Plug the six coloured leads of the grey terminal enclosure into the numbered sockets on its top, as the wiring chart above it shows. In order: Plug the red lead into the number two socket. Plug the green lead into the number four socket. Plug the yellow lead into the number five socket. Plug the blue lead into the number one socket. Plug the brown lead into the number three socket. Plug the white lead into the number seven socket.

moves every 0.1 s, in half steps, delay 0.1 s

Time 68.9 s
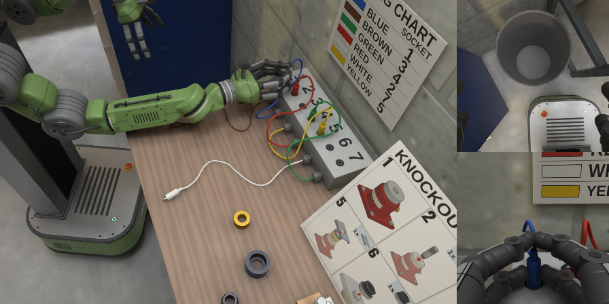C556 R536669426592497539539498408000t519496647i518507646m482513646r482489645e402676396 L439691484534594495485501401126t518574647i518426647m482426647r482574647e351669496

R496496501t499523485i500469480m500470483r500529484
R496498501t499508493i500485491m500484492r500515493
Rt499491498i500505499m500501499r500498500
R497500500t499485500i500513501m500507501r500492502
Rt500484501i500516502m500508501r500491501
R494502499t500491501i500513502m500507501
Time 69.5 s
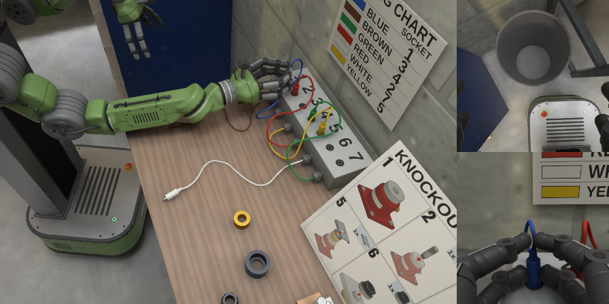C556 R536669426592497539539498408013t518485646i518514646m482517646r482484646e402676396 L439691484534594495485501401126t518574647i518426647m482426647r482574647e351669496

R490502497500500500500t500498500i500504501m500505501r500497500
R482498493
R470494488496500508500r500501500
R458490485493502518500
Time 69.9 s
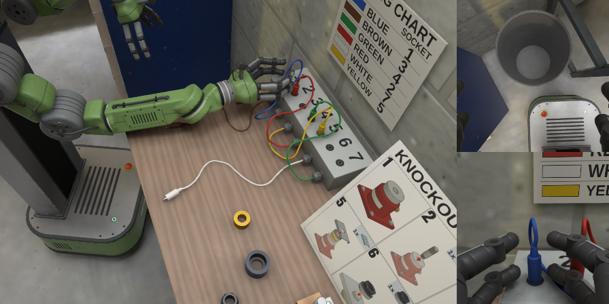C556 R534669426592497539539498408025t518480647i518521647m482522647r482479647e398677396 L439692484534594495485501401126t518574647i518426647m482426647r482574647e351669496

R447486480489504529500m500499500
R439484476487504533500m500498500
R438484472487506535500
R439486474487506538500
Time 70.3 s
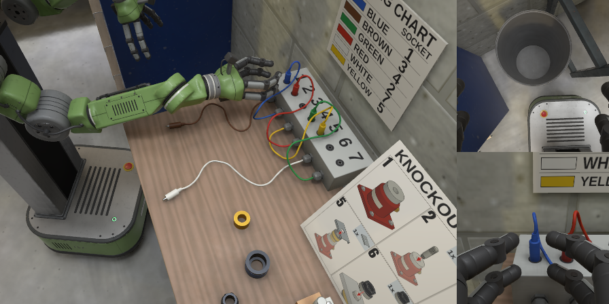C556 R522667421591519537537498407025t518480647i518521647m482521647r482480646e390675395 L439691484534594495485501401126t518574647i518426647m482426647r482574647e351669496

R440486475487506538500
R439486476487504538500m500499500
R437490478487504538500e506482501
R438490479488504540500e511480501
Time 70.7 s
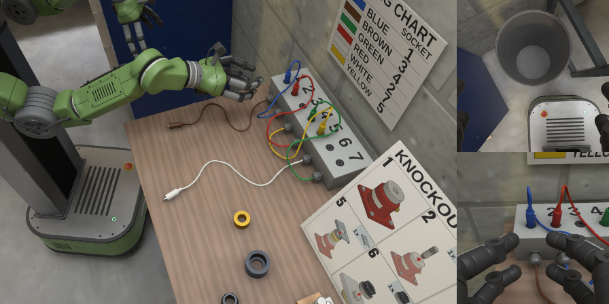C556 R510665415584546530534499406025t518480647i518521647m482520647r482480646e389671395 L439692484534594495485501401126t518574647i518426647m482426647r482574647e351669496

R438496479489504539500e513478500 Le502502499
R437500481489504539500
R438506482488504540500
R439508484488504540500
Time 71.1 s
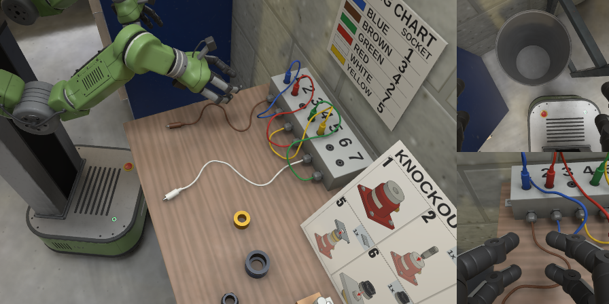C556 R497665410570568522530500405025t518480647i518521647m482520647r482480646e390666395 L439692484534594495485501401126t518574647i518426647m482426647r482574647e351670496

R439514484489504539500
R442518484491504540500
R443524486491504540500
R447530488491502540500
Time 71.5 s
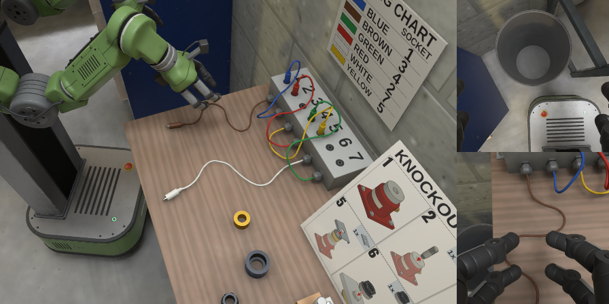C556 R484669406549586513526500403025t518480647i518521647m482520647r482480646e391659395 L439691484534594495485501401126t518574647i518426647m482426647r482574647e351670496

R450536488491502540500
R454540490491504540500
R464540493491504540500
R475534494491504537500
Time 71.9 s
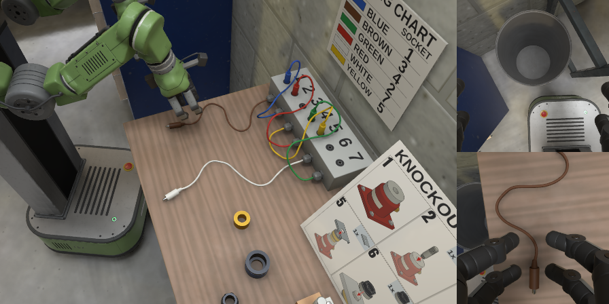C556 R473677403524597505523500403025t518480647i518521647m482520647r482480646e392652396 L439691484534594495485501401126t518574647i518426647m482426647r482574647e351670496

R486522495493504531500
R490514497496504524500
hold
hold
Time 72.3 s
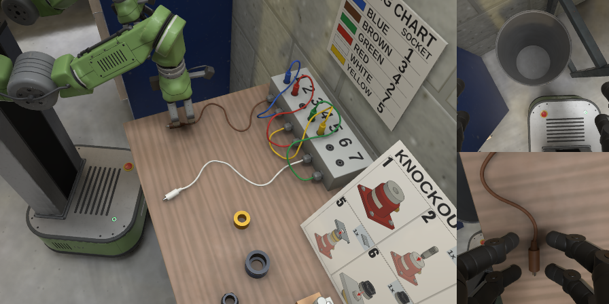C556 R470681402505600501521500402025t518480647i518521647m482520647r482480646e396647396 L439692484534594495485501401126t518574647i518426647m482426647r482574647e351670496

hold
R497520500
R499538498
R499540498e493518501
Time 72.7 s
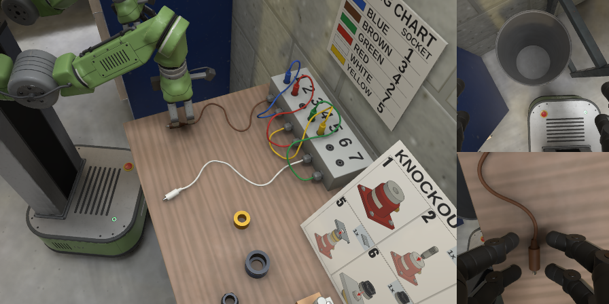C556 R470685402503600501520500402025t518480647i518521647m482520647r482480646e396649396 L439691484534594495485501401126t518574647i518426647m482426647r482574647e351670496

R500526500e493506501
R497516500
R497508500
R497504500
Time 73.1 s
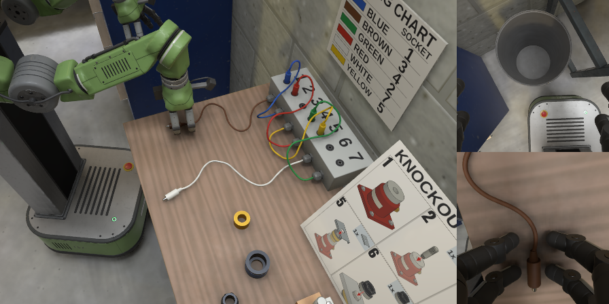C556 R470690402503600501520500402025t518480647i518521647m482520647r482480646e395650396 L439692484534594495485501401126t518574647i518426647m482426647r482574647e351669496

hold
hold
Rt500505500i500494500m500495500r500505500
hold
Rt500505500i500494500m500495500r500505500
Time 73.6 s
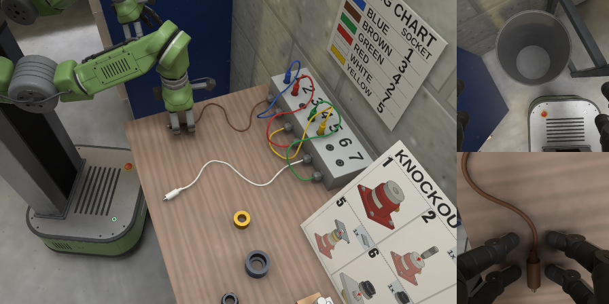C556 R470690402503600501521500402019t518483647i518518647m482518647r482482647e395650396 L439692484534594495485501401126t518574647i518426647m482426647r482574647e351669496

Rt500505500i500494499m500495500r500505500
R498502501t500505500i500494499m500495500r500505500
Rt500505500i500494500m500495500r500505500
Rt500505500i500495500m500499500r500500499
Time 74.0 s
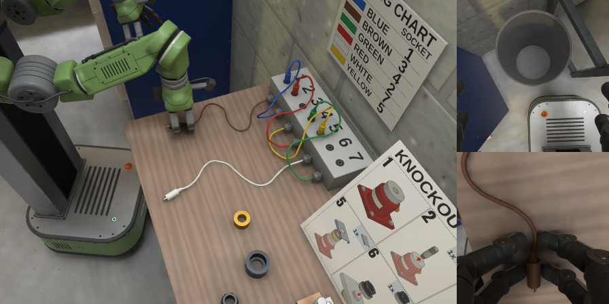C556 R470690402503600501521500402006t518489647i518511646m482515647r482486647e395650396 L439691484534594495485501401126t518574647i518426647m482426647r482574647e351669496

Rt500505500i500495500r500499500
Rt500505500i500494500
Rt500505500i500494500
Rt500506499i500493499
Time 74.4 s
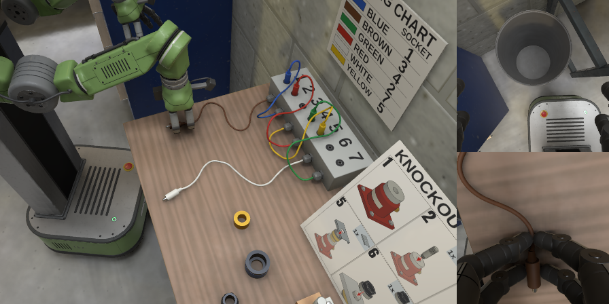C556 R470690402503600501521500402000t518493648i518508648m482514647r482485647e395650396 L439691484534594495485501401126t518574647i518426647m482426647r482574647e351669496

Rt500504498i500494497m500497499r500503499
Rt500509495i500487493m500489496r500511496
Rt500513493i500480490m500483493r500517493
Rt500515493i500478490m500482493r500518493
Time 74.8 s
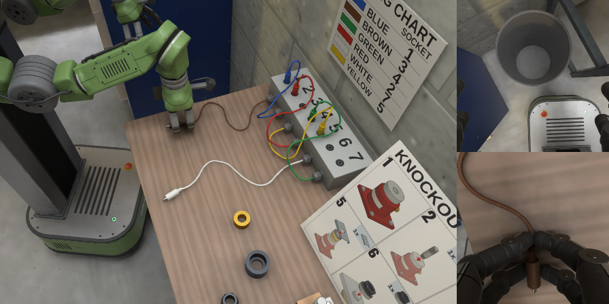C556 R470690402504600501520500402000t518494647i518508648m482513646r482487646e395650396 L439691484534594495485501401126t518574647i518426647m482426647r482574647e351669496

hold
Rm500483493r500517493
R497500500
R497494500
R498482501
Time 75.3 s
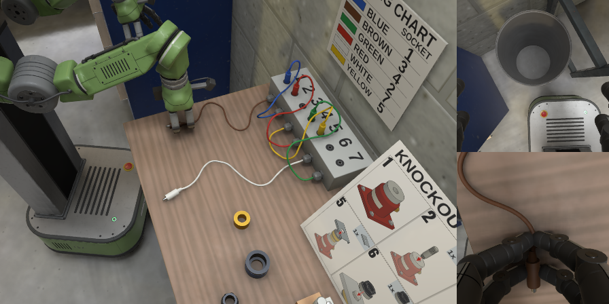C556 R470690402503600501520500402000t518495647i518506648m482512646r482487646e395650396 L439692484534594495485501401126t518574647i518426647m482426647r482574647e351669496

R508468504501500494500i500480489
R523458510502500483500
R526460510505500481500
R515478506
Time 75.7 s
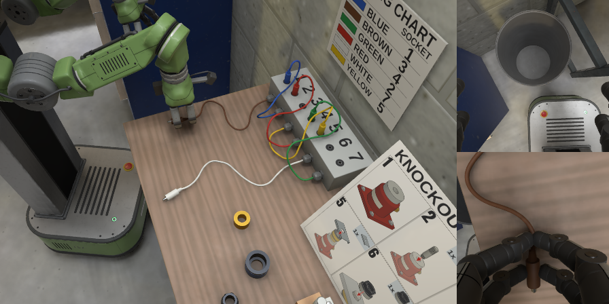C556 R474683403511599502520500402000t518495647i518506648m482512646r482487646e395648396 L439692484534594495485501401126t518574647i518426647m482426647r482574647e351669496

R504494502500500497500
hold
hold
R497498500
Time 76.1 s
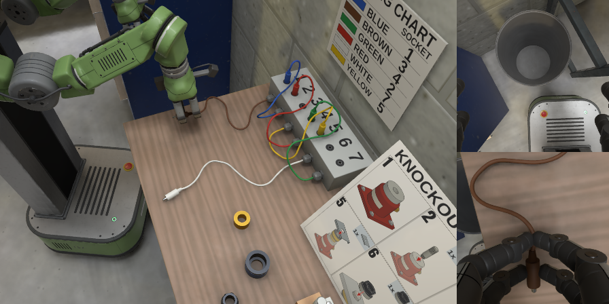C556 R475682404513599503521500402000t518495647i518506648m482512646r482487646e396648396 L439692484534594495485501401126t518574647i518426647m482426647r482574647e351669496

R499494498501500494500t500518490i500473484m500476488r500524488
R504486499502500486500t500526484i500463474m500466479r500534479
R514472499504498476500t500527483i500462473m500465478r500535478
R531454494508496468500
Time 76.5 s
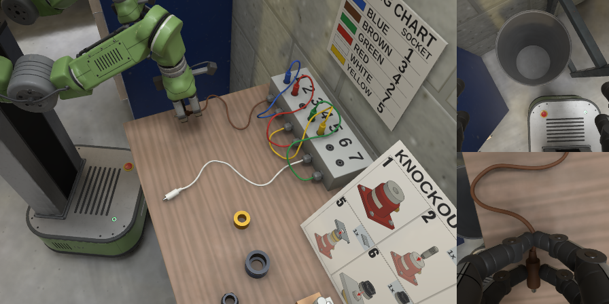C556 R477679404522597504521500402000t517495647i518506647m482512646r482488646e394650396 L439692484534594495485501401126t518574647i518426647m482426647r482574647e351669496

R545442490509496463500
R557442489508498461500e512522493 Le500498500
R563448489509498460500e517526492 Le500496500
R567454489511496461500
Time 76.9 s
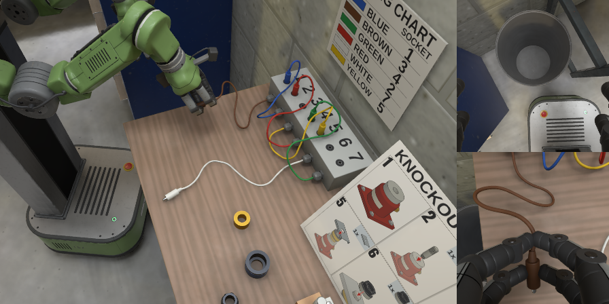C556 R489667402547588511523500403000t517495647i518506647m482512646r482488646e395655394 L439692484534594495485501401126t518574647i518426647m482426647r482574647e351669496

R570458489509496460500
R574464491511496459500
R577472491511498459500
R579478494511498459500
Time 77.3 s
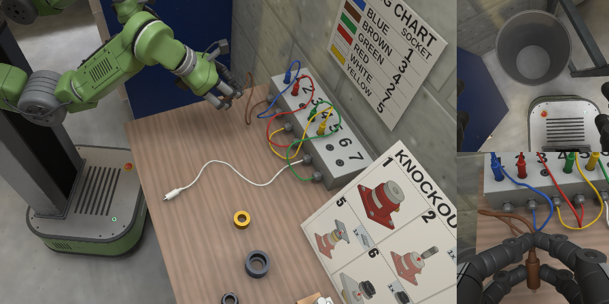C556 R505659400569570519526501403000t517495647i518506647m482512646r482488646e399659392 L439691484534594495485501401126t518574647i518426647m482426647r482574647e351669496

R580486499511496459500
R581492503512496460500
R582500505512498460500
R581508510512498460500
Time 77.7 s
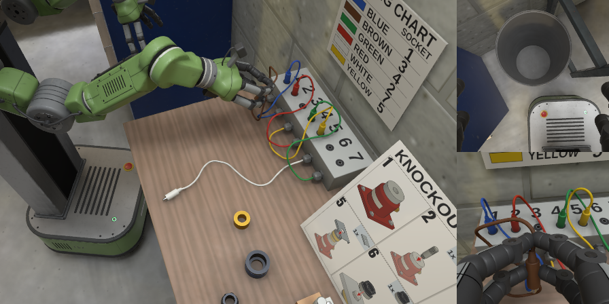C556 R523656401584547526529501404000t517495647i518506647m482512646r482488646e403663391 L439691484534594495485501401126t518574647i518426647m482426647r482574647e351669496

R578516513512496460500
R571522516514496459500
R561528516514496459500
R545532516514496459500
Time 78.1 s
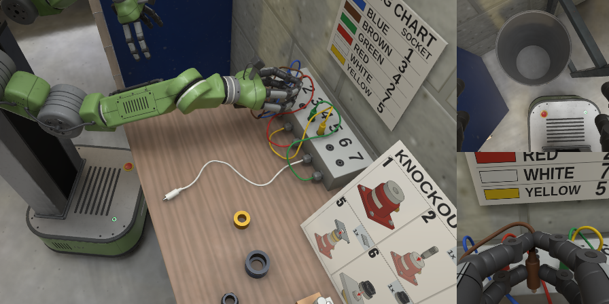C556 R539660404593519532532501405000t517495647i518506647m482512646r482488646e407667391 L439691484534594495485501401126t518574647i518426647m482426647r482574647e350669496

R530530510512498463500
R516526505511500471500
R507516502508500481500
R501506502504500489500
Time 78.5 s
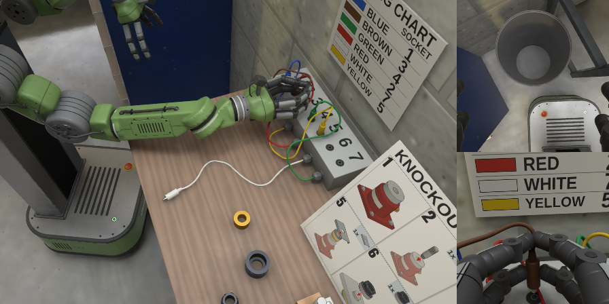C556 R544664405594497533533502406000t517495647i518506647m482512646r482488646e408672391 L439692484534594495485501401126t518574647i518426647m482426647r482574647e350669496

hold
R497498500
hold
R495500504
R490502510
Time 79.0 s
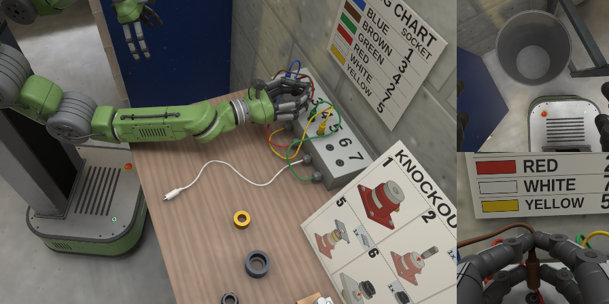C556 R544664405594495533533501406000t517495647i518506647m482512646r482488646e408672391 L439692484534594495485501401126t518574647i518426647m482426647r482574647e350669496

R485504514
R489504511
R494504505496500498500
R505502496485500494500
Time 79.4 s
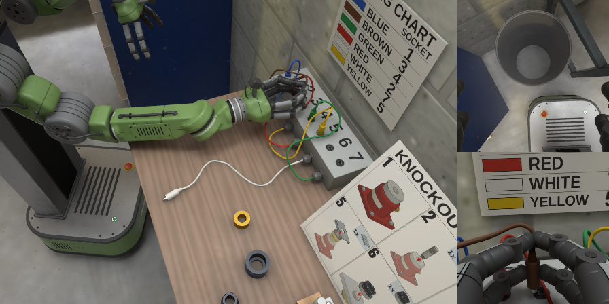C556 R542665407594495533533501406000t517495647i518506647m482512646r482488646e406673391 L439691484534594495485501401126t518574647i518426647m482426647r482574647e350669496

R513500487475500491500
R517498482473500491500
R513500485478502494500
R505498491496502498500
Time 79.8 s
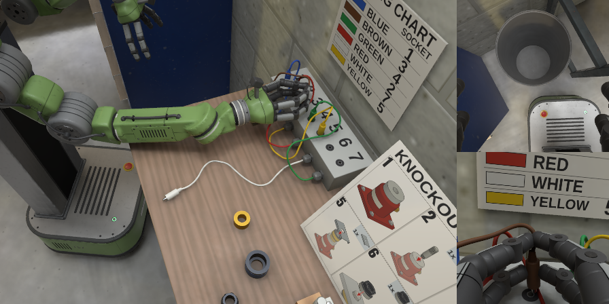C556 R545666405594496533532484407000t517495647i518506647m482512646r482488646e409672390 L439692484534594495485501401126t518574647i518426647m482426647r482574647e350669496

R496498498514500505500
R490496503529498511500r500535479
R488496507530498510500
R492498506519498505500
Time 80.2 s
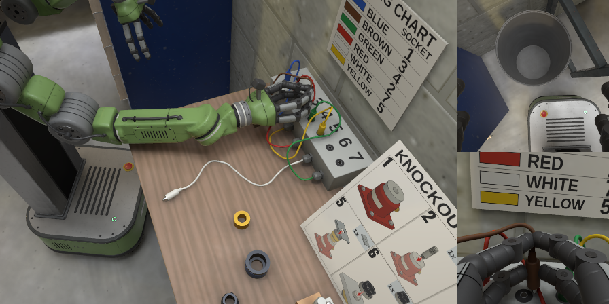C556 R545666404594496533533496406000t517495647i518506647m482512646r482488646e408672390 L439692484534594495485501401126t518574647i518426647m482426647r482574647e350669496

hold
R497498500500500500500
R497498500
hold
